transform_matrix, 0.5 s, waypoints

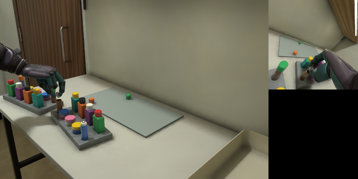R 455 167 96, 28 -23 -93, 68 -64 36, 9, tips 15 34 124, 24 58 126, 7 58 125, -10 43 56, -22 42 51. Base. Camera 32 -572 430, 70 61 -37, 66 -75 1
matrix: 0.679 0.680 0.276 0.455 0.734 -0.641 -0.225 0.167 0.024 0.356 -0.934 0.096; gripper: 0.009; thumb: 0.015 0.034 0.124; index: 0.024 0.058 0.126; middle: 0.007 0.058 0.125; ring: -0.010 0.043 0.056; little: -0.022 0.042 0.051
base: 0.000 0.000 0.000

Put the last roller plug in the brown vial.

matrix: 0.680 0.680 0.277 0.454 0.733 -0.642 -0.225 0.168 0.025 0.356 -0.934 0.086; gripper: 0.000; thumb: 0.017 0.046 0.120; index: 0.023 0.051 0.123; middle: 0.006 0.053 0.123; little: -0.021 0.041 0.052
